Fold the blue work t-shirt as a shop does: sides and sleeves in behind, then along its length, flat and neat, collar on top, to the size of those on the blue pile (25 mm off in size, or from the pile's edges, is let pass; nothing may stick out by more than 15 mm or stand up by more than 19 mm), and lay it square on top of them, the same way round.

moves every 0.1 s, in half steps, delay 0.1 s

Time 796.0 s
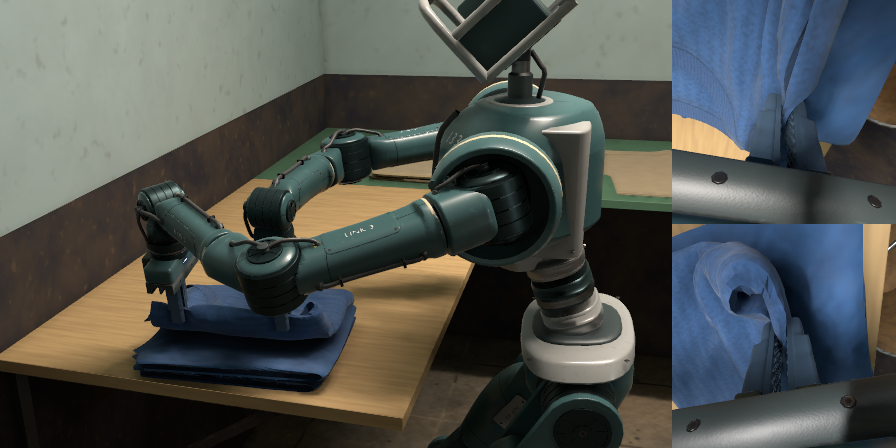C520 R471658559505598517475518405007e498602620 L427658574502598517475517405007e471611504

R500500500500500500500
hold
L500500500
hold
hold
B497505500
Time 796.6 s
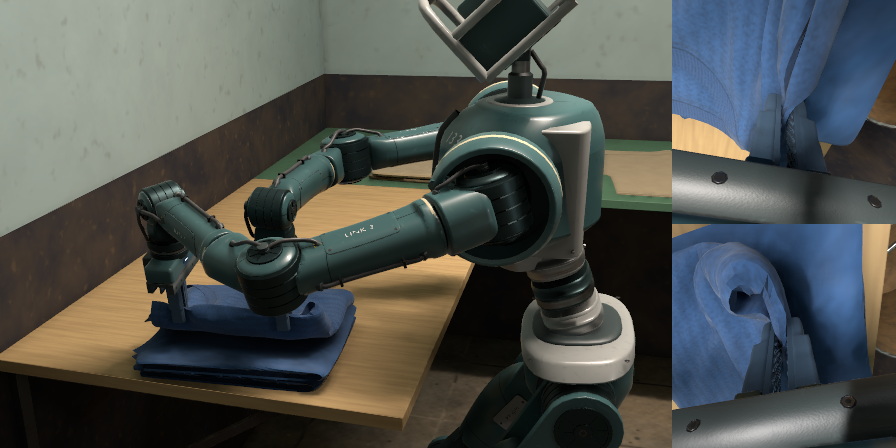C520 R471657559504598517476518405007e498602620 L427658574502598517475517405007e471611504

B493513500
B490519500
B490518500
B493512500
hold
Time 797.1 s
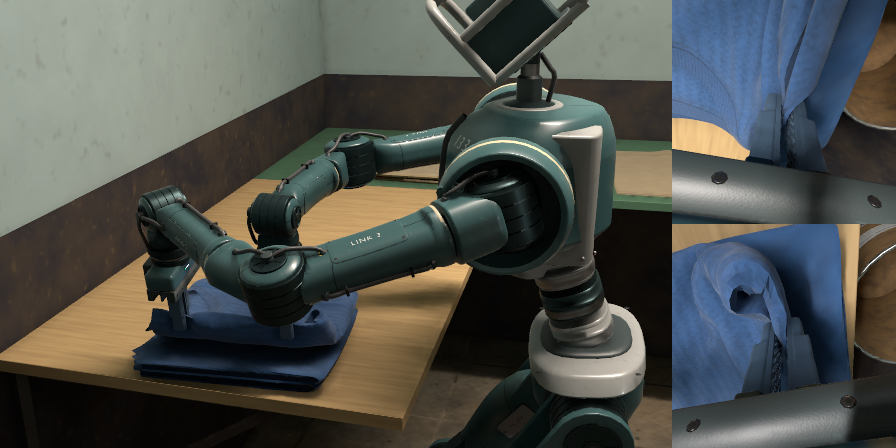C520 R473657551505598518476518405007e500602613 L429658565502598517476517405007e473611497

hold
hold
hold
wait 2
R499500498 L499500498
R499500496 L499500496
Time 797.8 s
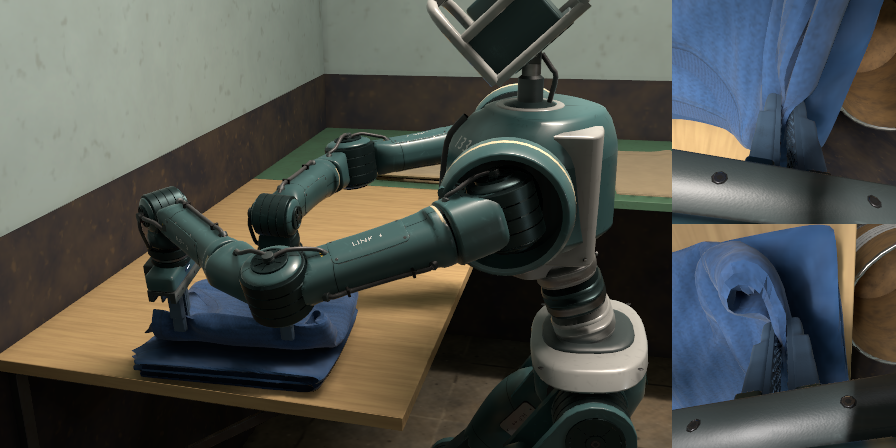C520 R473657551505598517476518405007e501602611 L429658565502598517475517405007e473611496

R498502492 L498502492
R497502490 L497502490
R497504490 L497504490
R499504490 L499504490
R499506490498498501500 L499508488
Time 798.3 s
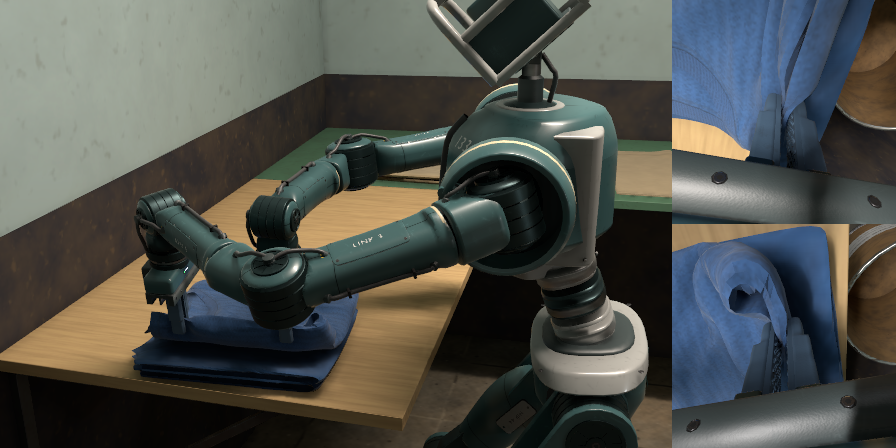C520 R473658549505598517476518405007e501602609 L428658564502598517475517405007e474612495

R497508490 L497508490
R496510493498500501500 L498510492498500499500
R498510494 L498512494
R499510496496500501500 L499512496498500501500
R499510496 L499512498498500501500
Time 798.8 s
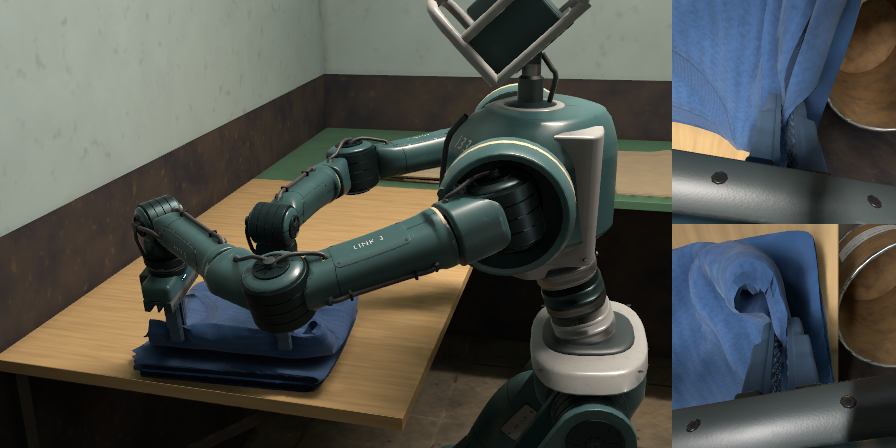C520 R472660547504599516476516404007e501604608 L428661561503599516476516404007e474613494

R499512498 L499510498496500501500
R499512498498500501500 L499510498
R499508498 L499508498
R500504500498500501500 L500506500
hold
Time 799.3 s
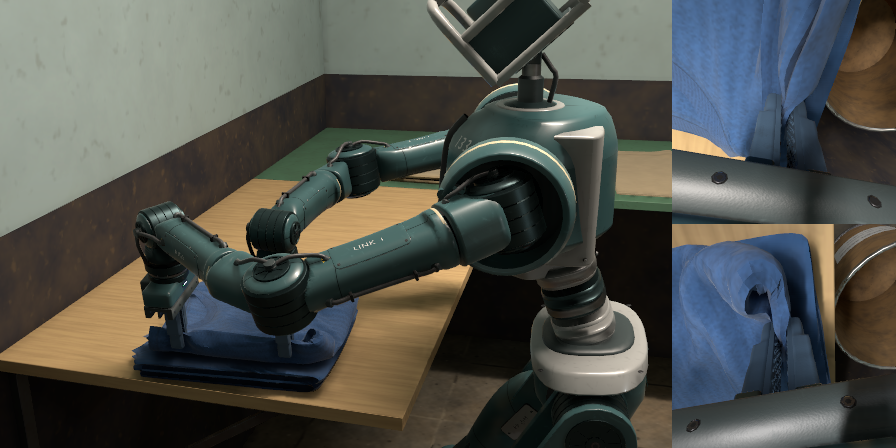C520 R472663546504599514476514404007e501605608 L428664561502599514475514404007e474614494

L500502500
hold
R500502500
hold
hold
hold
R500502500
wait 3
R499500496498500501507 L499500496498498499507
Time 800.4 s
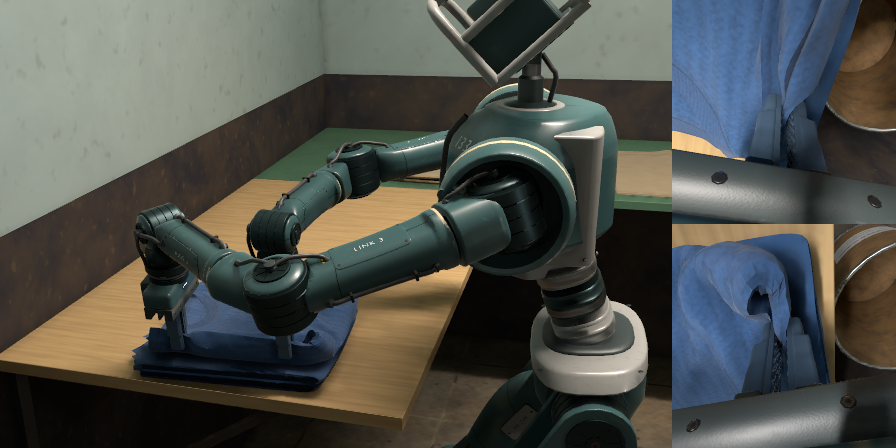C520 R472663546503599513476514404007e501605608 L428664561502599514475514404007e474614494

R498500494496502501514 L498500494497498497514
R498502492496502501500 L498500494498500499500
R498500492496500501509 L498500492498500501507
R497500490496500501500 L497500490
R498500492496500501507 L498500492498500501507
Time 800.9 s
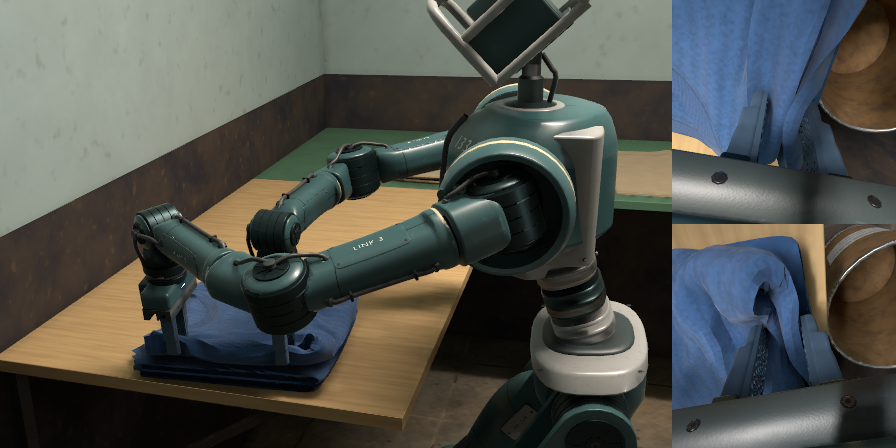C520 R472663544503599510475510404028e501606608 L427664559503599512476513404027e474613494

R498500492496500501500 L498500492
R498500492496500501507 L498500492498500501507
R498500492496500501500 L498500492
R498498492496500501507 L498500492498500501508
R498498492496500501500 L498500492
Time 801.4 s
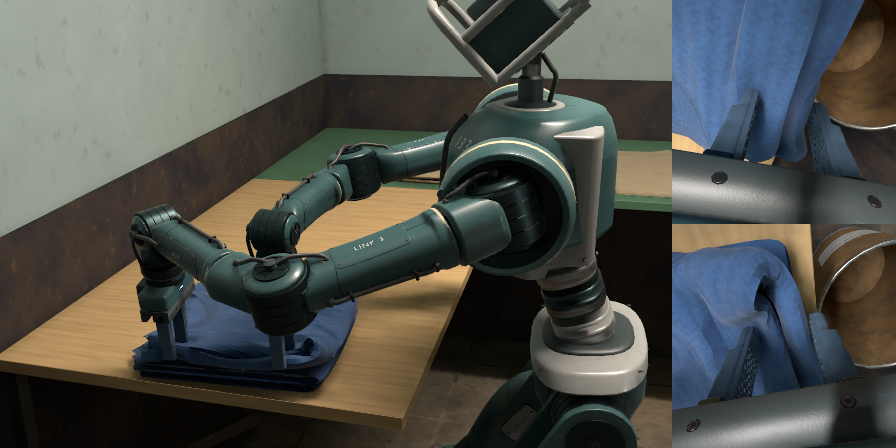C520 R471663542502600507475507403049e502606608 L427664557502599511476511403049e474613493

R498498492496500501507 L498500492500500500507
R498500492496500501500 L498502492
R498500492496500501500 L498502492498500501500
hold
hold
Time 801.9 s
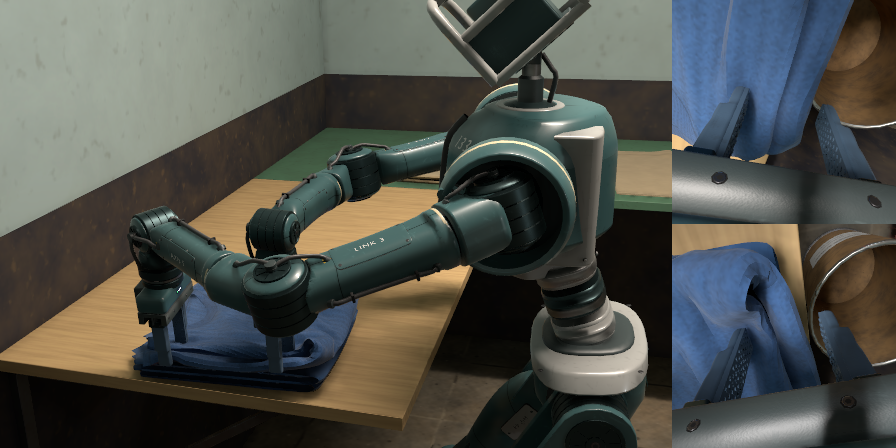C520 R471663540501600504475504403056e502607608 L426664555502599510476510403056e474613492

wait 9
R500492500 L500492500
R500484500 L500484500
R500474500 L502474499
R500466500500498500500 L502466499501500498500
R501460502498498501500 L500462500
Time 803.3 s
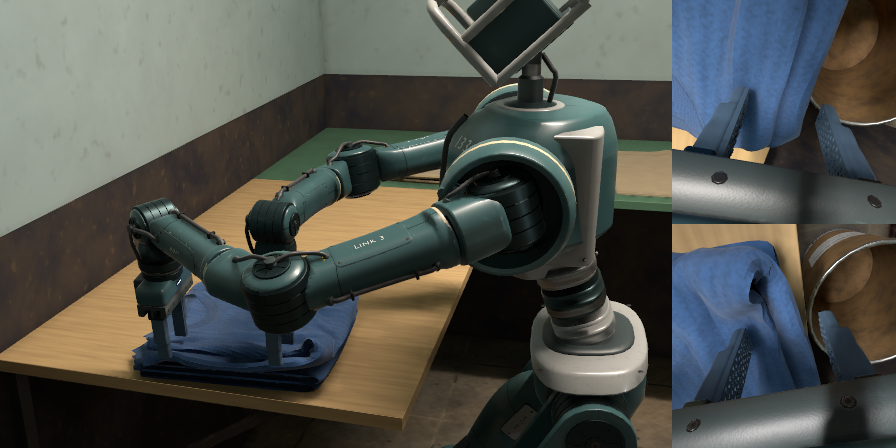C520 R471659540501600503475504403056e501605608 L426660555502599510476510403056e474612492

R501460504 L498460501498500501500
R500462508498500501500e495474512 L500462500
R499462511 L500462500496500501500
R497462513498500501500 L498460501
R496464516 L496460501496500501500
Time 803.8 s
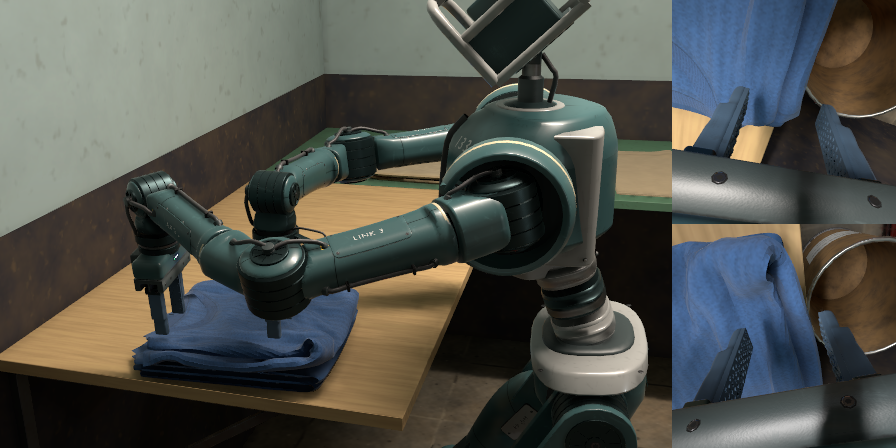C520 R471648542500600502476502403056e500599611 L426649555502600508476508403056e473607493

R495466520498500501500 L496462501
R497470519498500501500 L497466503498500501500e492472510
R498476515 L497472503498500499500e498478507
R499484511 L498480501
R498492507 L498490501498500501500
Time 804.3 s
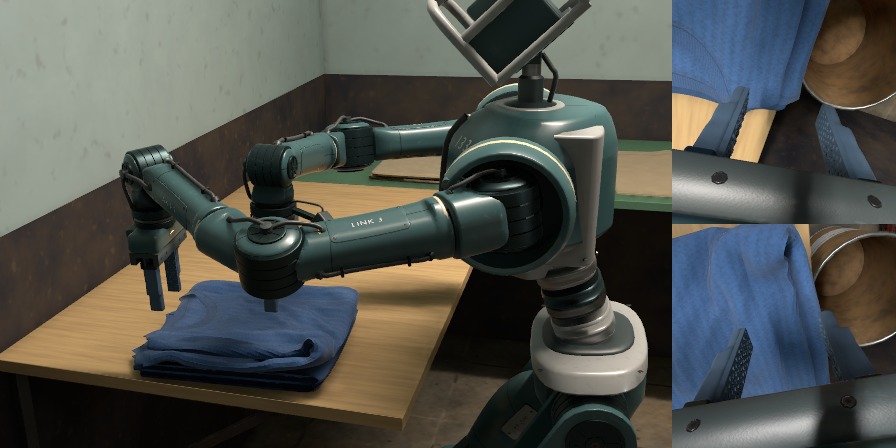C520 R470640547500600500476500403056e500595616 L425640555502600506476506403056e471601495

L499498498
hold
hold
R500500506499498502500
R502500514499494502500
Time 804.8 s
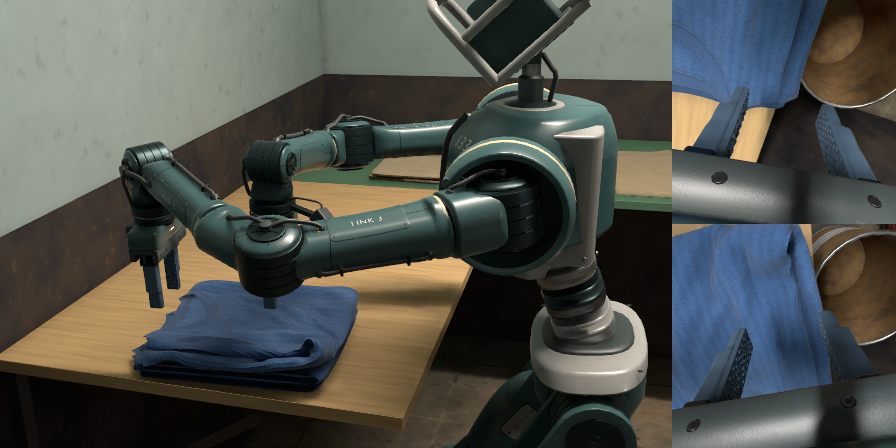C520 R469640547500600500476500403056e500595616 L425640555502600505476505403056e471601495

R502500524499488502500
R502500532499484504503
R502500539499482504500
R504502545500480506503
R506502552500474506500
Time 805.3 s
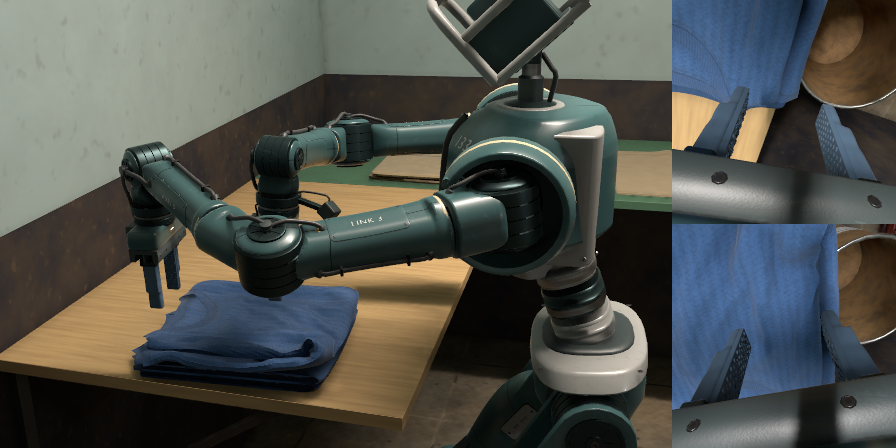C520 R470640555496600499489498401062e500596625 L425640555502600505476505403056e471601495

R505502559500472506500
R504500561500470506500
R504502561500470508504
R504502561500470508500
R503502559500470508500
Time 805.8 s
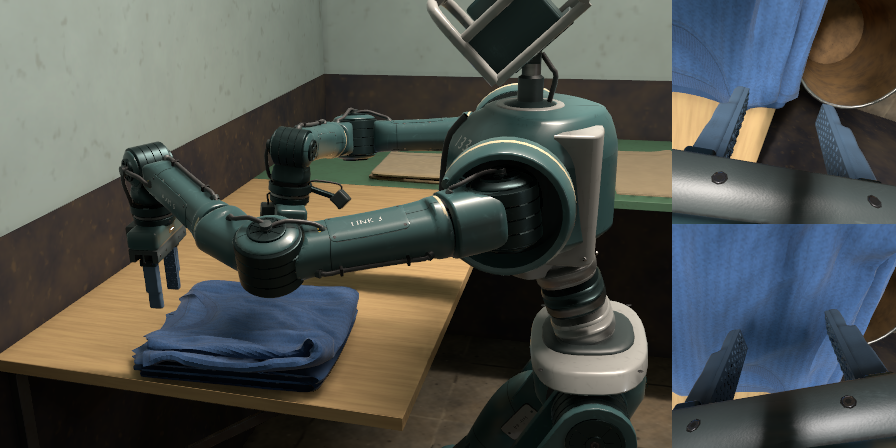C520 R471640573488599495519498402066e505598646 L425640555502600505476505403056e471601495

R503502557500470506500e528498565
R503504557500470506504
R503502557498470509500
R503502557498470509500
R503504557498470507500
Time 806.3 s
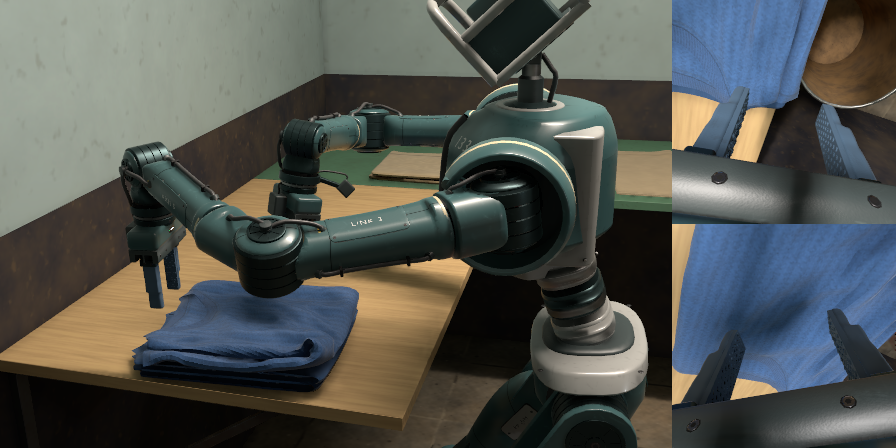C520 R472641589483598490546499411070e513599662 L425640555502600505476505403056e471601495

R502506553494470508503
R501508551492470508500
R501510551489472507500
R501514551489472507500
R501516551489470507503
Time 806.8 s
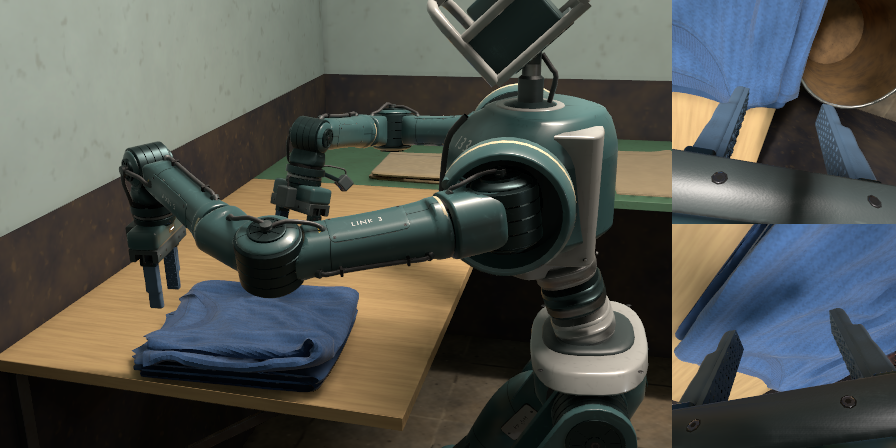C520 R472643603480595476568496427073e527603677 L425640555502600505476505403056e471601495

R501520551492470508500
R501522549492472508500
R501524549489472507500
R501524549489470507500
R500526548489470507500
